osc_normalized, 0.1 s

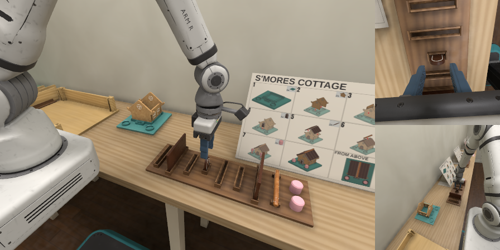R 316 -377 92, 0 0 -100, -100 0 0, 42. Camera -109 -502 448, 78 35 -52, 40 -92 -1

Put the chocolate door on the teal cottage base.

[0.001, 0.000, -0.057, 0.000, 0.000, 0.000, 0.24]
